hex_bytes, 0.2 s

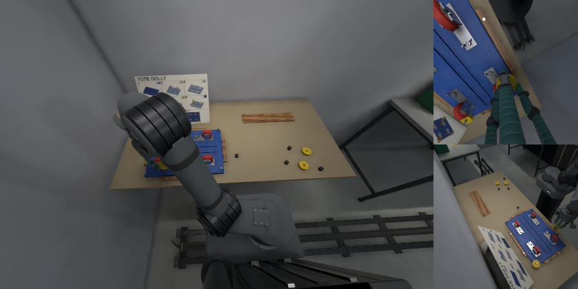R -247 608 307, 2 100 0, 28 0 -96, 46. Base. Camera 735, 0 83 56, 100 0 0

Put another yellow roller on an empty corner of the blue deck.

5CB7C38587FD8047DBAAC800800800
